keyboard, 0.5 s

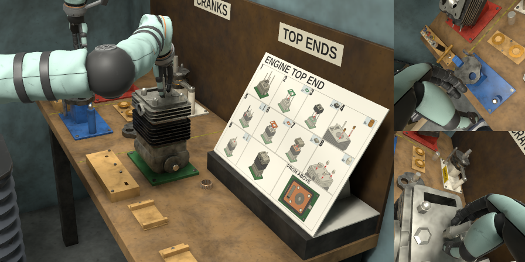R -78 466 1192, 0 100 -2, 24 2 97, 25, tips 12 20 104, 20 58 105, 5 57 105. L -329 430 1402, 19 91 -38, 42 -42 -80, 32, tips 13 -16 105, 20 -61 105, 5 -62 105. Base. Camera 1477, 1 44 90, 100 -2 0

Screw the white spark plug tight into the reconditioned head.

R> w1 q46 x14 thumb 0 6 0 index 0 -6 0 middle 0 -6 0 L> w1
